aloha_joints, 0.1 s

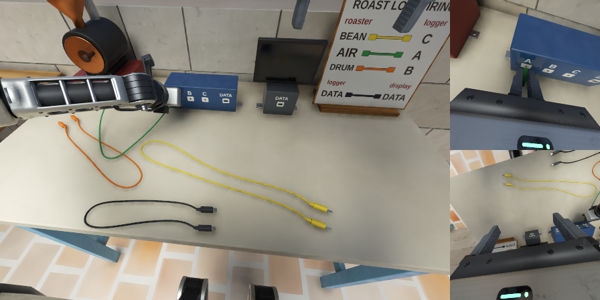R joints 142 29 -110 92 -45 97 -122, 385 -116 348, 0 0 -100, 0 100 0, 110. L joints 82 48 -99 97 -147 51 74, 612 225 55, 76 0 -65, 0 -100 0, 11. Torso joints 394. Base. Head 5 50. Camera 116 7 413, 64 6 -77, 10 -100 0
[1.427, 0.830, -1.731, 1.693, -2.564, 0.890, 1.300, 0.10, 2.478, 0.498, -1.921, 1.597, -0.793, 1.695, -2.136, 1.00, 0.394, 0.000, 0.000, 0.000, 0.095, 0.872]

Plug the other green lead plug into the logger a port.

[1.432, 0.804, -1.738, 1.634, -2.543, 0.854, 1.274, 0.00, 2.473, 0.497, -1.923, 1.594, -0.796, 1.692, -2.139, 1.00, 0.396, 0.000, 0.000, 0.000, 0.095, 0.872]
